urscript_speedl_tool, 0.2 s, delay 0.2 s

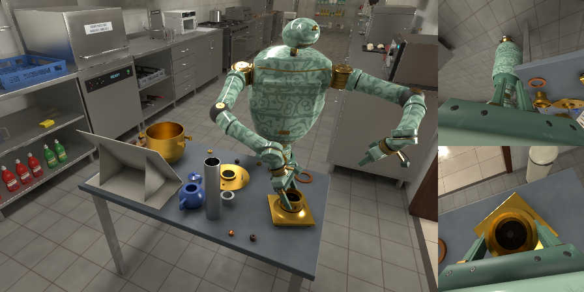R 291 709 757, 43 86 -26, -51 0 -86, 87. L 629 642 915, -24 86 45, -88 1 -48, 21. Base. Camera 788, 0 52 85, 100 0 0

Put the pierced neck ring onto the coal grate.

speedl(in_tool([0.000, -0.002, 0.000, 0.00, 0.00, 0.00]), a=5) # right
rq_move(77) # right
speedl(in_tool([0.000, 0.000, 0.000, 0.00, 0.00, 0.00]), a=5) # left
rq_move(207) # left
set_base([0.000, 0.000, 0.00])
